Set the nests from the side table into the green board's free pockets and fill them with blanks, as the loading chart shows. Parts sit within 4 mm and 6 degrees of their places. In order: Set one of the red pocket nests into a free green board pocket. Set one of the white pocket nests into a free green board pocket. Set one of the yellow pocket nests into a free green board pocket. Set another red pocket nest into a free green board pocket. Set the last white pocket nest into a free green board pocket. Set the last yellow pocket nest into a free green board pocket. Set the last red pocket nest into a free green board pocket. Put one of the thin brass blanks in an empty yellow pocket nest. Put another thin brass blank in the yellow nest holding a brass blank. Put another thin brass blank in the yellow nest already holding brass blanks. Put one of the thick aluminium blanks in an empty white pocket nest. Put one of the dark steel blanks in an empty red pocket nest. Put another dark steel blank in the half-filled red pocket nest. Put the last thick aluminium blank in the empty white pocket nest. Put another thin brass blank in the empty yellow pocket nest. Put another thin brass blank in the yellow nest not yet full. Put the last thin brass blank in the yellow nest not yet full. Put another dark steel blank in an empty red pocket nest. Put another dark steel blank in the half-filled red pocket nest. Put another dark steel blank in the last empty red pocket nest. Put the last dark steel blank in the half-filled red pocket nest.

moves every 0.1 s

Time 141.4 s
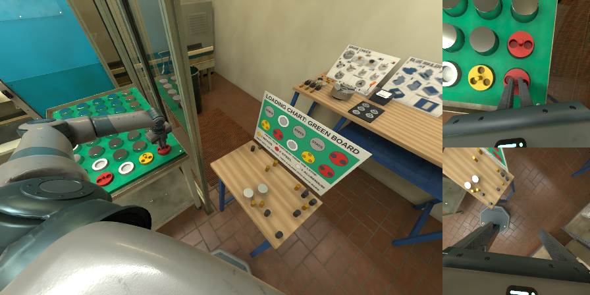C551 R608571253500600500591500458128e656528187 L408676396480597516563500578013e368581326 E525550

L500505499
L500505499500499500500
L500503498500493500500
L500501498500486500500
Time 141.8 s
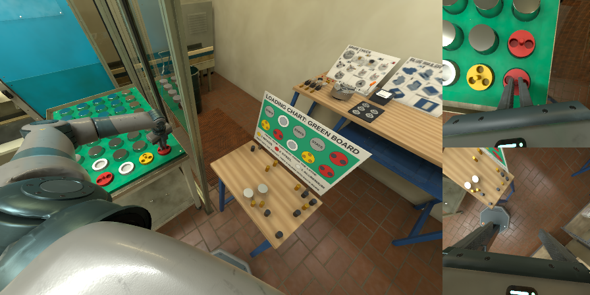C551 R608571253500600500591500458128e656528187 L408678396479597515560500580013e369583326 E525550

L500500498500483500500
L500500499500485500500
L500500499500493500500
L500500499500501500500
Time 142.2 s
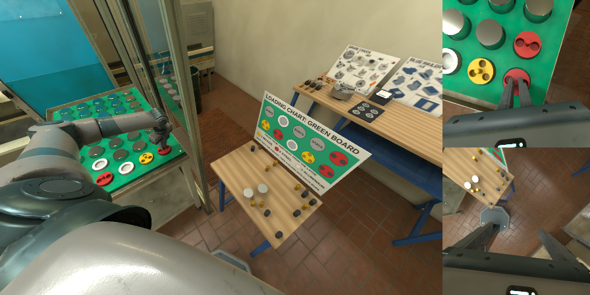C551 R608571253500600500591500458128e656528187 L408678396477597512548500588013e371584327 E525550

L500500499500504500500
L499500499500504500500
hold
hold
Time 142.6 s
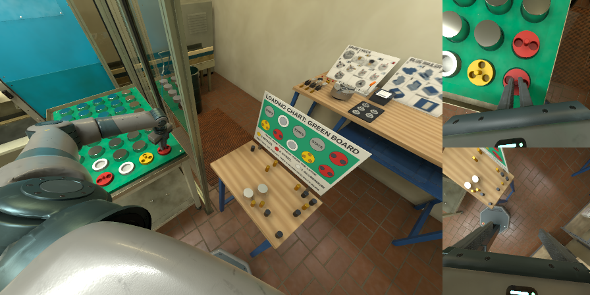C551 R608571253500600500591500458128e656528188 L408678396478597513551500586013e370584327 E525550

hold
L500501499500500500514
L500501499500500500509
hold
L499499499
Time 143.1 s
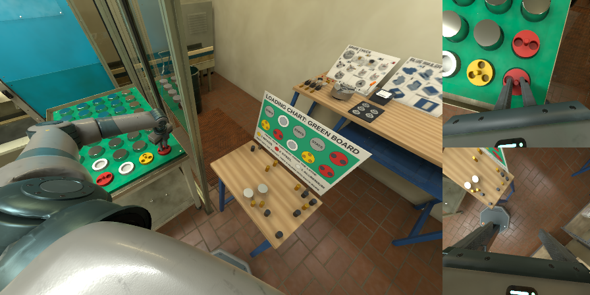C551 R608571253500600500591500458128e656528187 L409678396478597513551500586022e371584327 E525550

L499498499
L499493499
L500488499
L500477498
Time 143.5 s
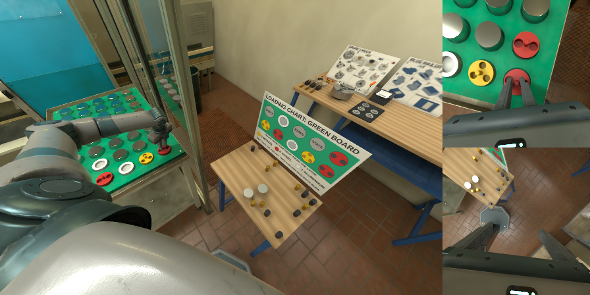C551 R608571253500600500591500458128e656528187 L408676396478597513551500586022e370584327 E525550

L501470496
L503466489e490481497
L506469478500502499500
L512476462499505499500
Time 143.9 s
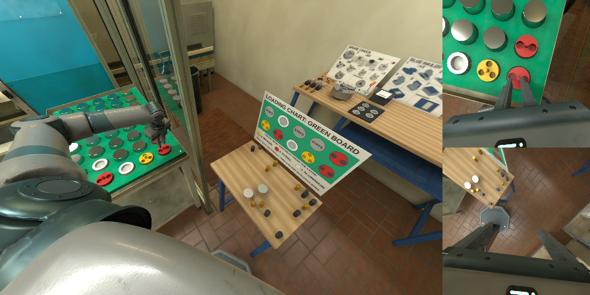C551 R608571253500600500591500458128e656528187 L410667392478597514552500585022e367578326 E525550

L517484448499508498500
L524491438498511498500
L528495434498513498507
L534498433497515497500
